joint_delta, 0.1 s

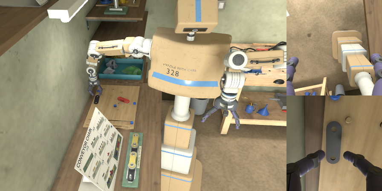R joints -4 81 -123 62 38 13 -1, -93 -680 71, 0 0 -100, -30 95 0, 33, tips 0 -25 146, 0 24 147. L joints 127 26 -104 107 -83 32 -101, 357 200 444, 0 0 -100, 0 -100 0, 126, tips 0 75 146, 0 -74 147. Torso joints 713. Base. Camera 1121 74 1160, -75 -23 -63, -28 96 0

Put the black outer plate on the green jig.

R484475505466508500519501t500499500i500500500 B500500500
